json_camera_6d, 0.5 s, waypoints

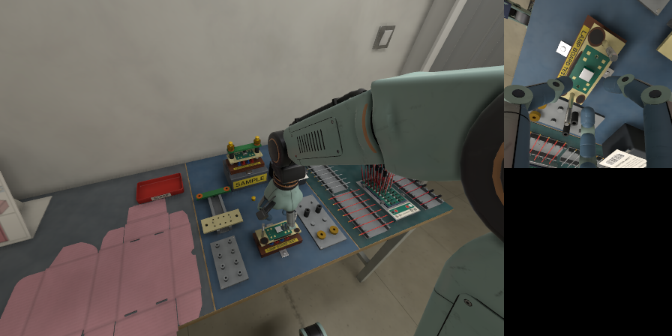R 79 142 580, 1 74 68, -36 -63 69, 40, tips 0 -28 147, 24 14 146, -24 14 147. Base. Camera 611, 0 -75 -66
{"arm": {"position": [0.079, 0.142, 0.580], "rotation": [-0.934, 0.244, -0.259, -0.356, -0.630, 0.690], "gripper": 0.040, "thumb": [0.000, -0.028, 0.147], "index": [0.024, 0.014, 0.146], "middle": [-0.024, 0.014, 0.147]}, "base": [0.000, 0.000, 0.000]}

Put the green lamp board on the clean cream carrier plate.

{"arm": {"position": [0.079, 0.168, 0.602], "rotation": [-0.937, 0.234, -0.259, -0.349, -0.629, 0.694], "gripper": 0.041, "thumb": [0.000, -0.028, 0.147], "index": [0.025, 0.015, 0.146], "middle": [-0.025, 0.014, 0.147]}, "base": [0.000, 0.000, 0.000]}
